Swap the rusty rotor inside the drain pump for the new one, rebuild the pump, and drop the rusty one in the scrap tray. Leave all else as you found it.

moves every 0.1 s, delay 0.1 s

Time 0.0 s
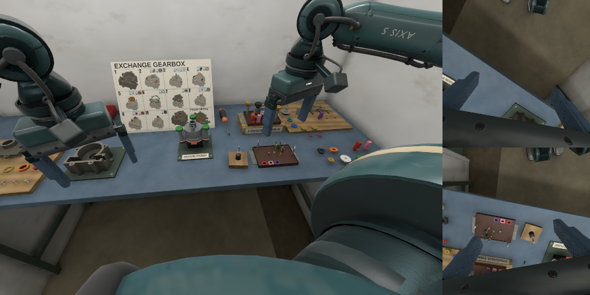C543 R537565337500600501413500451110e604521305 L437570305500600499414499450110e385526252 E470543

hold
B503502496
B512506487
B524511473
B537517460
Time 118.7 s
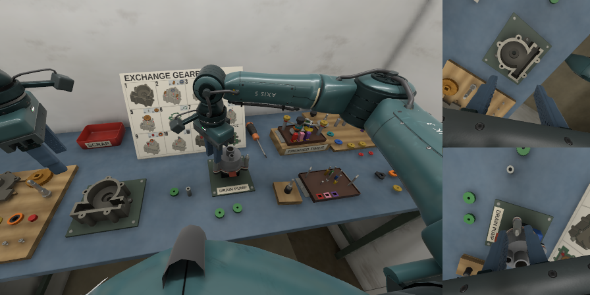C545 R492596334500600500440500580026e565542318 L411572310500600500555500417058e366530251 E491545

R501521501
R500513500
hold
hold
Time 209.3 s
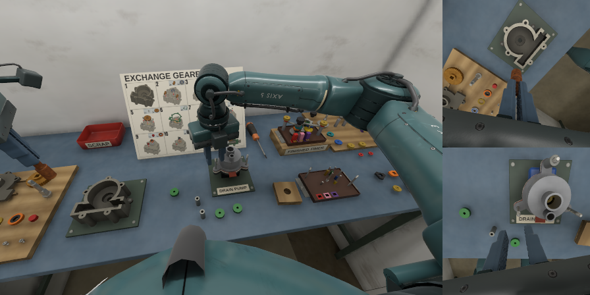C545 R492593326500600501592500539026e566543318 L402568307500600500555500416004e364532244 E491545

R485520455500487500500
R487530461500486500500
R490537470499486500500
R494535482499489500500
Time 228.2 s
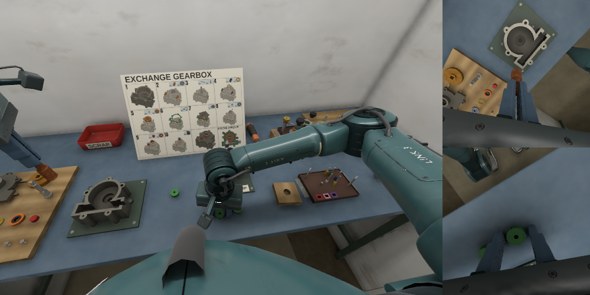C545 R495626305500600500401500513038e569557316 L402569307500600500555500416004e364532244 E491545

hold
hold
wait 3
R500497500
R500493500500499500500
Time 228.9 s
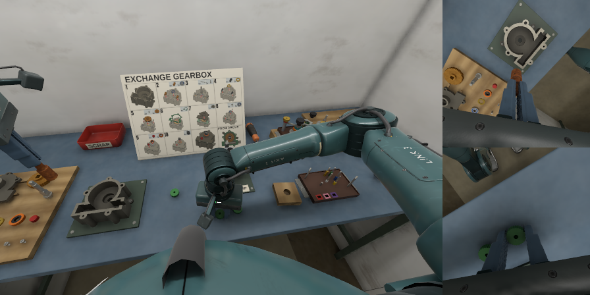C545 R495626305500600500401500513027e569557316 L402569307500600500555500416004e364532244 E491545

R500483501500494500500
R499472504500487500500
R498460513500479500500
R498454521500474500500
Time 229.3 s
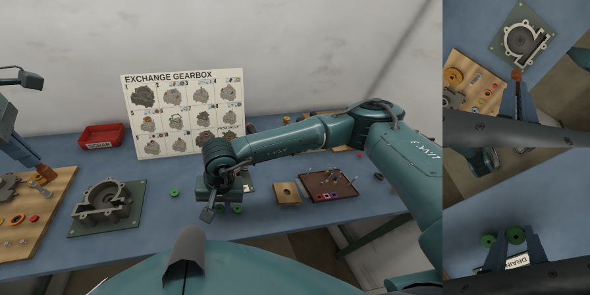C545 R495617306500600500400500500027e569554316 L402569307500600500555500416004e364532244 E491545

R497455531500472501500
R496461539500471501500
R495469546500472500500
R494476547500474500500
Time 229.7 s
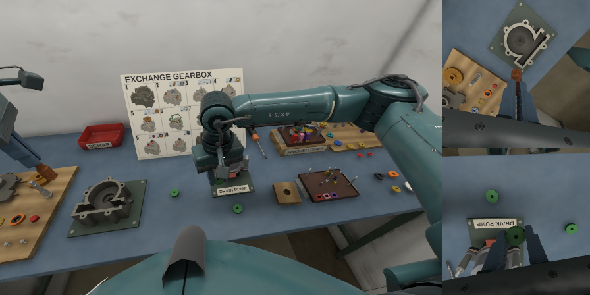C545 R494599320499600500408499461027e570543317 L402569307500600500555500416004e364532244 E491545

R495489539500477500500
R497501528501480500500
R499506514501488500500
R500503505
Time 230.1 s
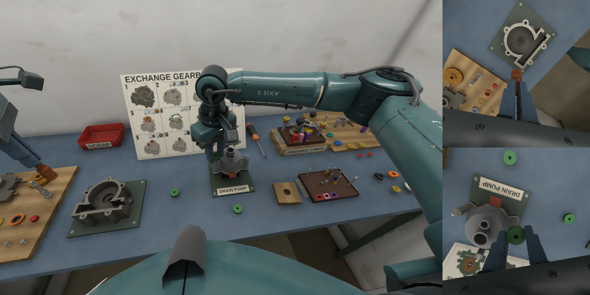C545 R493596334500600500424500435026e566540318 L402569307500600500555500416004e364532244 E491545

R500500500500499500500
hold
R500500500
R500501500
R500502500
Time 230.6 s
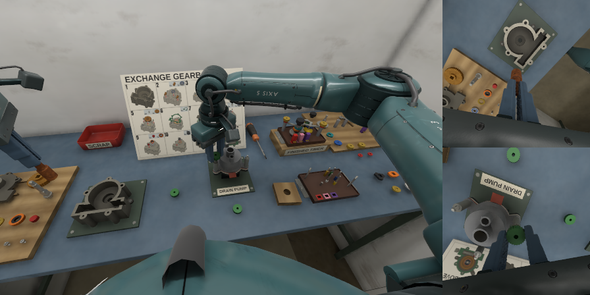C545 R493596335500600500425500433026e566540318 L402569307500600500555500416004e364532244 E491545

R499504499
R499505500
R500505500
R500505500
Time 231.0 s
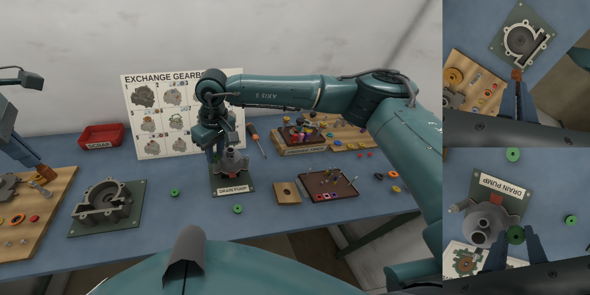C545 R492597335500600500425500433026e566541318 L402569307500600500555500416004e364532244 E491545

R500504500
R500503500
hold
hold
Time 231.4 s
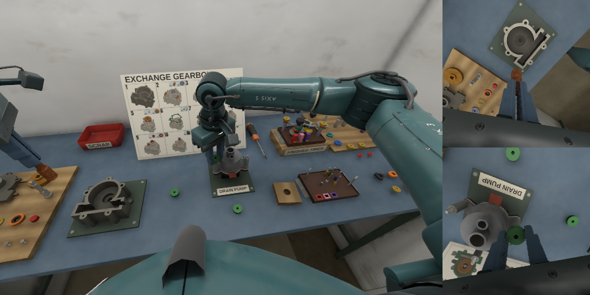C545 R492599335500600500425500433026e566542318 L402569307500600500555500416004e364532244 E491545

hold
R500500500500525500500
R500500500500549500500
R500501500500561499500
R500500499500562500500
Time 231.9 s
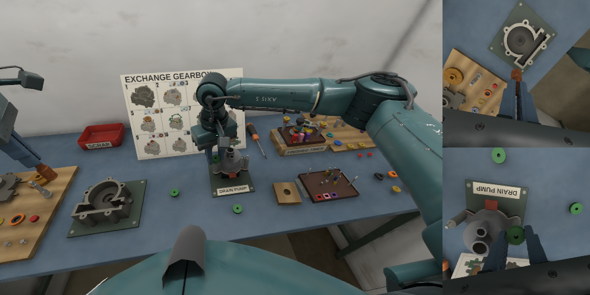C545 R492599335500600500408500462026e566542318 L402569307500600500555500416004e364532244 E491545

R499500499500562499500
R499500499500562499500
R499500499500562499500e500498500
R499500499500563499500
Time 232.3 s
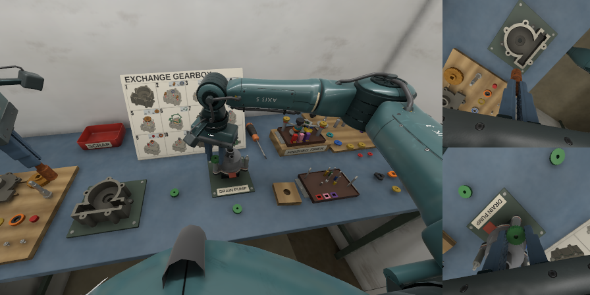C545 R492599335500600500412500547026e566543318 L402569307500600500555500416004e364532244 E491545

R499500500500562499500
R498500500500562499500
R498500500500562500500
R498500500500562500500
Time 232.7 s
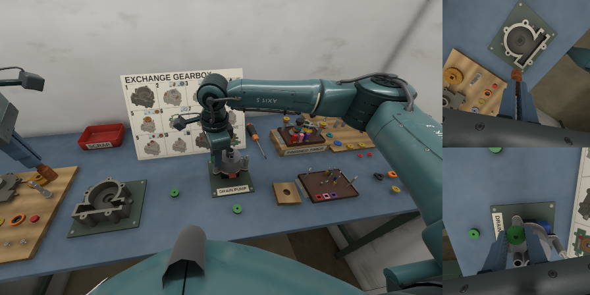C545 R493600335500600500481500598026e566543318 L402570307500600500555500416004e364532244 E491545

R498500500500563500500
R498500501500563500500
R498500501500562500500e500499500
R498500501500562499500
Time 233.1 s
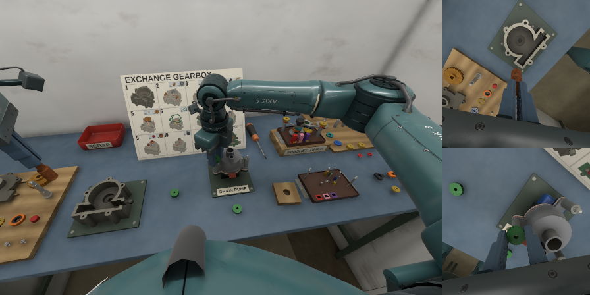C545 R493600335500600500564500577026e566544318 L402570307500600500555500416004e364532244 E491545

R499500501500562499500
R499500501500562499500
R499500502500562499500
R499500502500563499500
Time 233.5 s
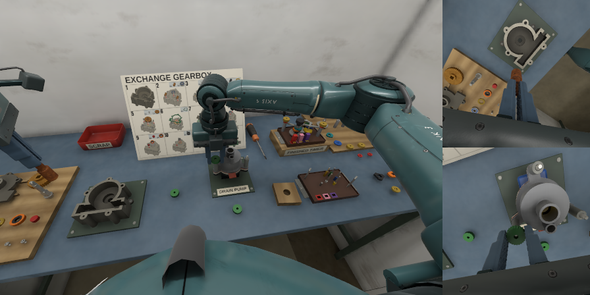C545 R492600334500600500600500499026e566544318 L402570307500600500555500416004e364532244 E491545

R499500502500563499500
R500500501500563498500e497496501
R500500501500562498500
R500500501499558499500
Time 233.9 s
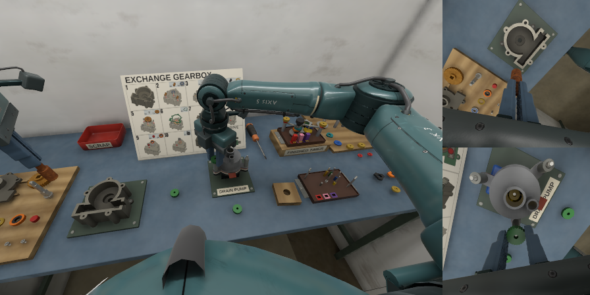C545 R492599335499600500562501422026e566544318 L402569307500600500555500416004e364532244 E491545

R500500501499538499500
hold
hold
R500500500500500500500
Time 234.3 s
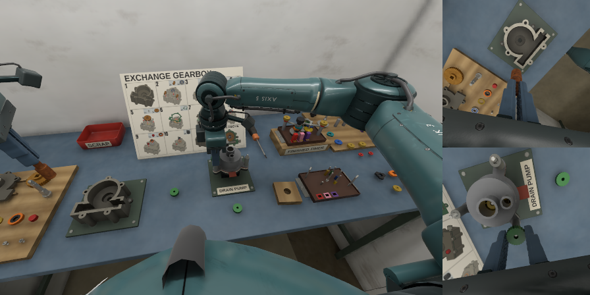C545 R492598335500600500512500401026e566543318 L402568307500600500555500416004e364532244 E491545

hold
hold
R500500501500475500510
R500500501500451500509
R500500500500439500500
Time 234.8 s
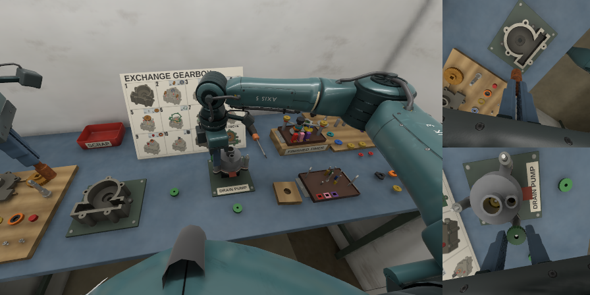C545 R492598335500600500533500406034e566543318 L402568307500600500555500416004e364532244 E491545

R500500499499438501500
R500500500499438501500
R501500500500439501500
R500500500501438501500
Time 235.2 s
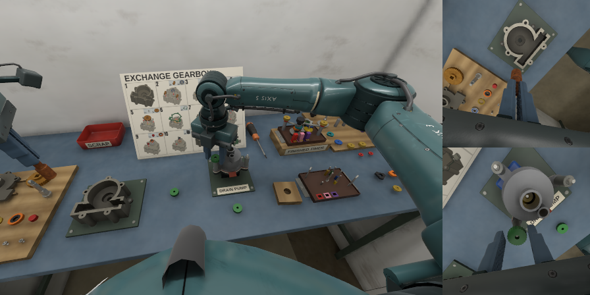C545 R492598335500600500594500465035e566543318 L402568307500600500555500416004e364532244 E491545

R500500500501438501500
R500500500500438500500e500495500
R500500500500438500500
R500500500500438501500
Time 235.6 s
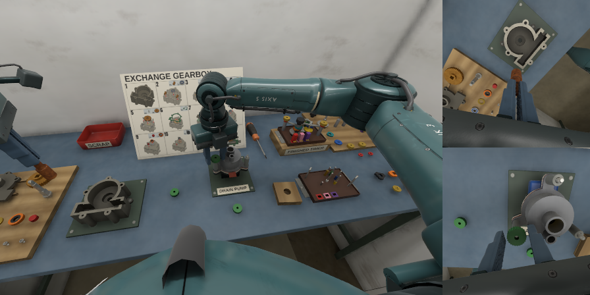C545 R492599335500600500586500551035e566543318 L402569307500600500555500416004e364532244 E491545

R500500500500438501500
R500499500500438501500
R500500500500438500500
R500500500500438500500
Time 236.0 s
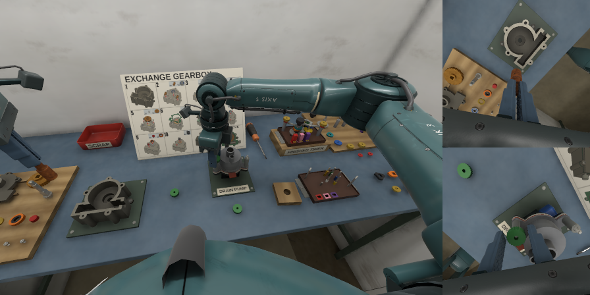C545 R492599335500600500515500599035e566543318 L402569307500600500555500416004e364532244 E491545

R500500500500438501500
R500500500500438501500
R500500500500438501500
R500500500500438500500
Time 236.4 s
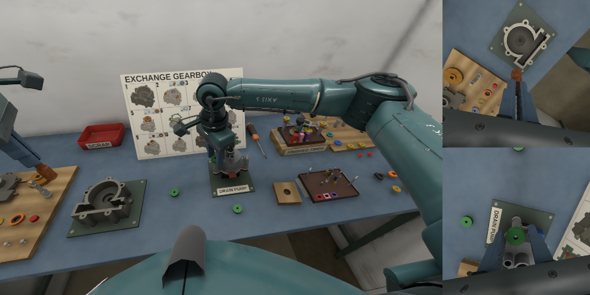C545 R492599335500600500433500575035e566543318 L402569307500600500555500416004e364532244 E491545

R500500500500439500500
R500500500500438501500e501495500
R500500500500438501500
R500500500500438500500
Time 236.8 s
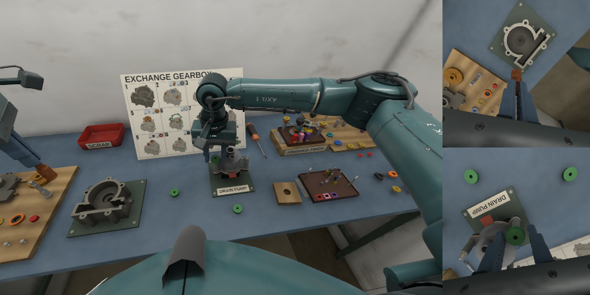C545 R492599335500600500400500496035e566542318 L402569307500600500555500416004e364532244 E491545

R500500500500438500500
R500500500500438500500
R501500500500442501500
R500500500500463500500
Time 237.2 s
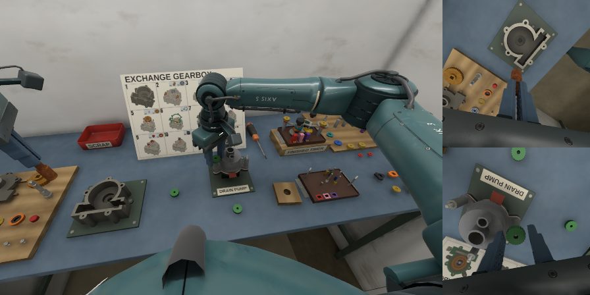C545 R492599335500600500440500420035e566542318 L402569307500600500555500416004e364532244 E491545

R500500500500485500500
hold
hold
R500500500500525500465
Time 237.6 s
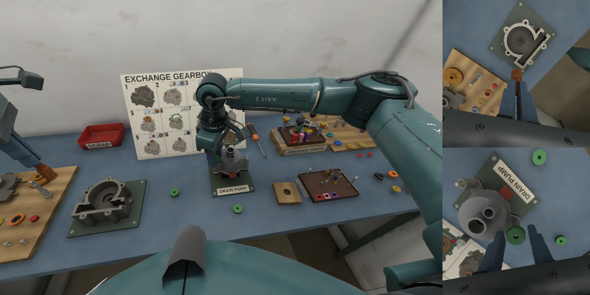C545 R492599335500600500459500409035e566542318 L402569307500600500555500416004e364532244 E491545

R500500500500549500500
R500500500500561499500
R500500500500562499500
R500500499500562499500
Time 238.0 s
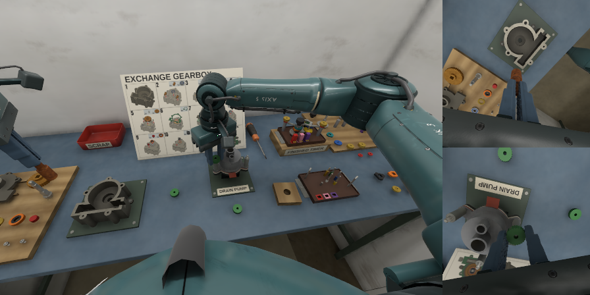C545 R492599335500600500412500453027e566542318 L402569307500600500555500416004e364532244 E491545

R500500499500562500500
R499500499500562499500
R499500499500562499500e500498500
R499500499500562499500
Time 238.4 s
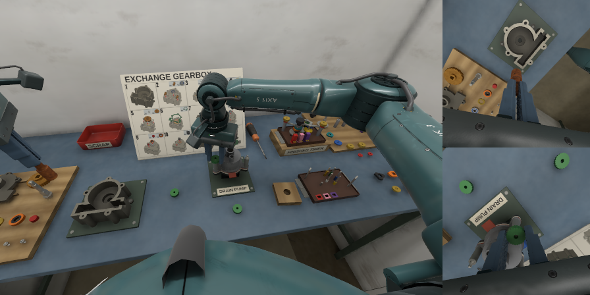C545 R493599335500600500408500538027e566543318 L402569307500600500555500416004e364532244 E491545

R499500499500562499500
R499499499499562499500
R498499500499562500500
R498499500500562500500
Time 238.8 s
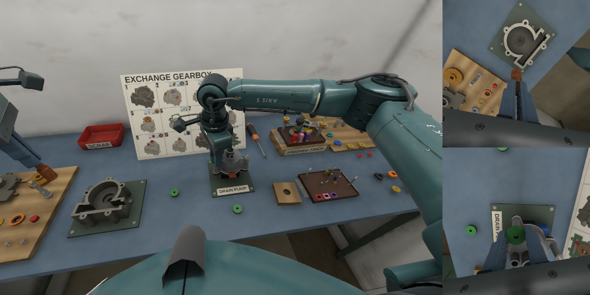C545 R493600335500600500471500596027e566543318 L402569307500600500555500416004e364532244 E491545

R498499500500562499500
R498499500500562499500
R498499501500562500500e500499500
R498499501500562500500
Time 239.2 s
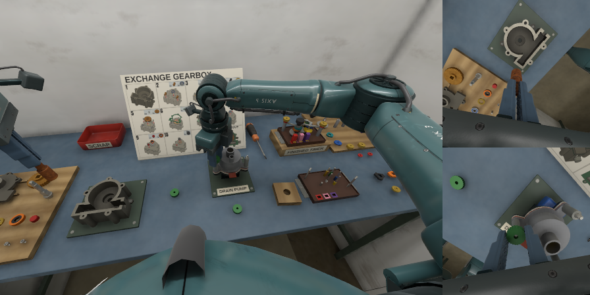C545 R493600334501600500556499583027e566543318 L402569307500600500555500416004e364532244 E491545

R498499501500562500500
R498499501500562500500
R499499501501562500500
R499499502501562499500
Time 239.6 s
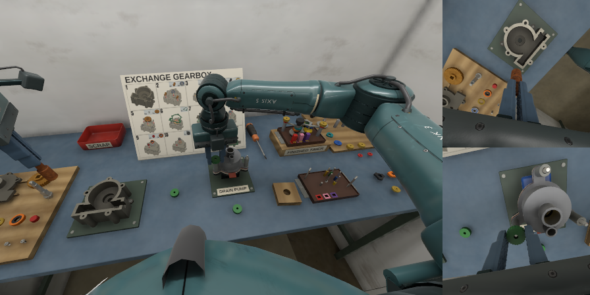C545 R492600334500600500600500510027e566544318 L402569307500600500555500416004e364532244 E491545

R499499502500562499500
R499499502500562499500e500498500
R500499501500562499500
R500499501500563499500
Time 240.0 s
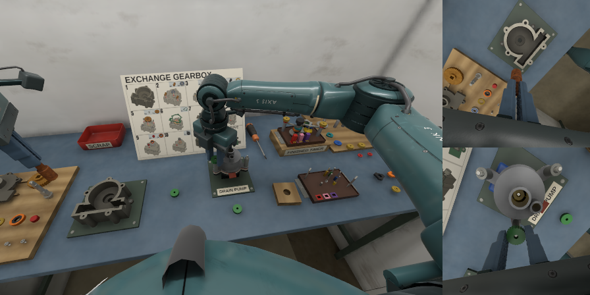C545 R492600335499600500571501429027e566544318 L402570307500600500555500416004e364532244 E491545

R500499501500559498500
R500499501499538499500
R500499501499515499500
hold
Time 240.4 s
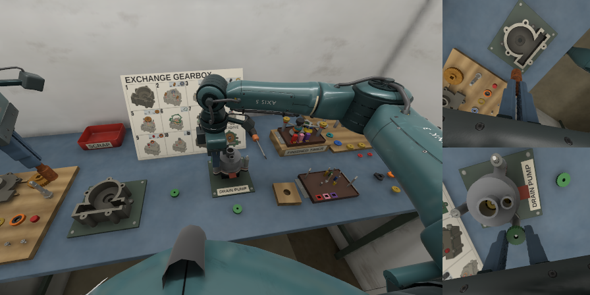C545 R492600335500600500512500401027e566545318 L402570307500600500555500416004e364532244 E491545

hold
R500499500500475500510
R500499500500450500508
R500499501499438500500
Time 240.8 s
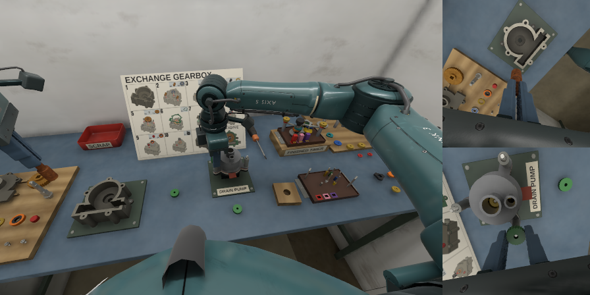C545 R492600335500600501533501405031e566545318 L402570307500600500555500416004e364532244 E491545

R501500500499438500500
R501500500500438501500
R500500499500438501500
R500500500500438501500
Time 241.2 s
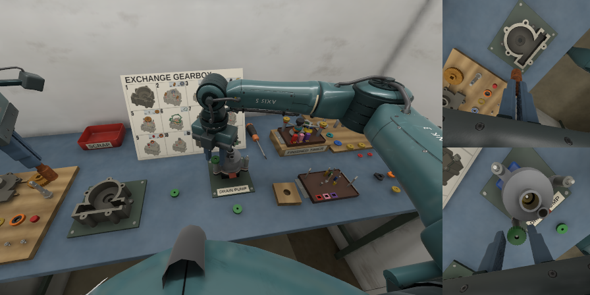C545 R492600335500600500594500466035e566544318 L402570307500600500555500416004e364532244 E491545

R500500500500438500500e501496500
R500500500500439501500
R500500499500439501500
R500500500500438501500
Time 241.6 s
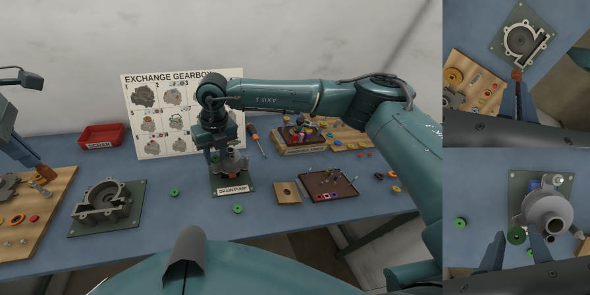C545 R492599335500600500587500550035e566543318 L402569307500600500555500416004e364532244 E491545

R500500500500438501500
R500500500500438501500
R500500500500438500500
R500500500500438500500
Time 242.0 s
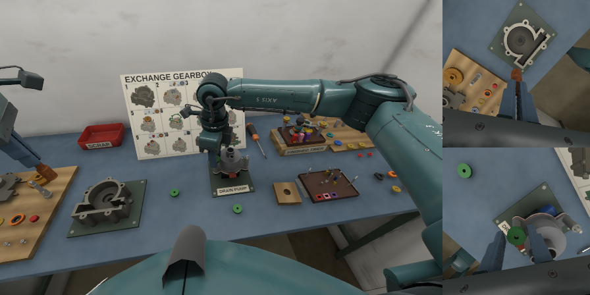C545 R492599335500600500516500599035e566543318 L402569307500600500555500416004e364532244 E491545

R500500500500438501500e501495500
R500500500500438501500
R500500500500438501500
R500500499500438501500
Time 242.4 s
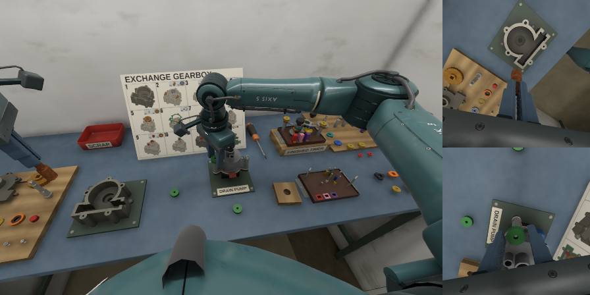C545 R492599335500600500434500575035e566542318 L402569307500600500555500416004e364532244 E491545

R500500500500438501500
R501500500500438500500
R500500500500438500500
R500500500500438501500
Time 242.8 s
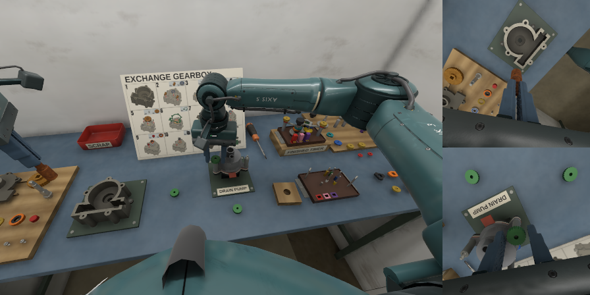C545 R493599335500600500400500496035e566542318 L402569307500600500555500416004e364532244 E491545

R500500500500438501500
R500500500500438501500
R500500500500442500500
R500500500500463500500
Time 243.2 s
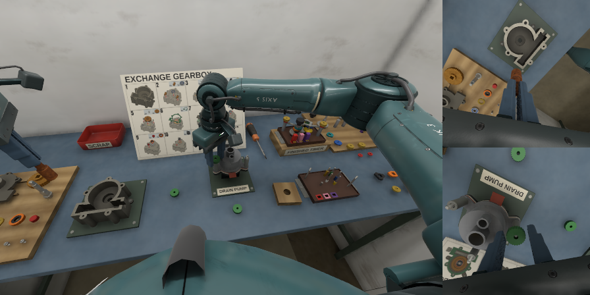C545 R492599335500600500440500420035e566542318 L402569307500600500555500416004e364532244 E491545

R500500500500485500500
hold
hold
R500500500500525500465
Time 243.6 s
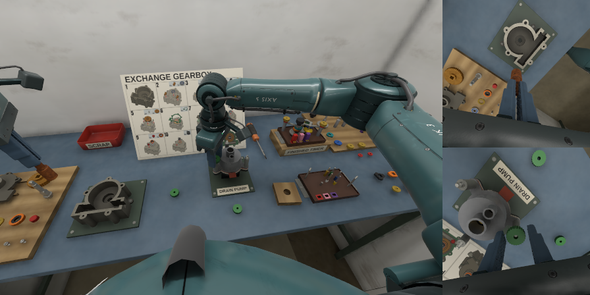C545 R492599335500600500459500409035e566542318 L402569307500600500555500416004e364532244 E491545

R500500500500549500500e501496500
R500500500500561499500
R500500499500562499500
R500500499500562499500
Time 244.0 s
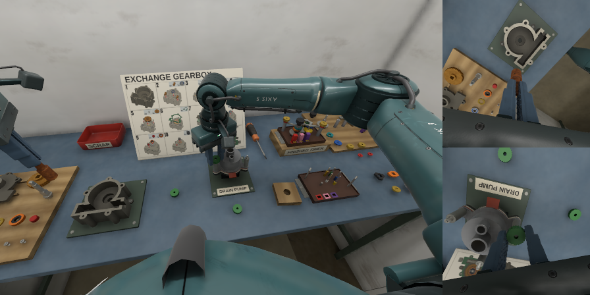C545 R492599335500600500412500453027e566542318 L402569307500600500555500416004e364532244 E491545

R500500499500562499500
R500500499500562499500
R500500499500562499500
R500500499499562499500
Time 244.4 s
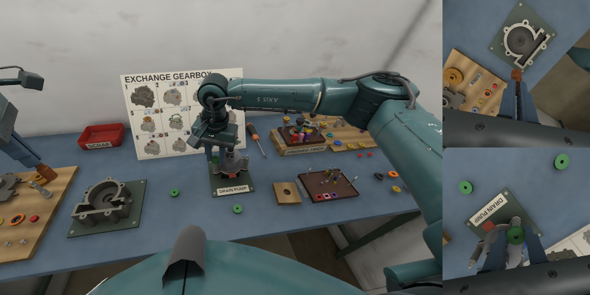C545 R493599335499600500408499538027e566542318 L402569307500600500555500416004e364532244 E491545

R500500499499562499500
R500500499499562498500
R500500499499562499500
R500500499499562499500
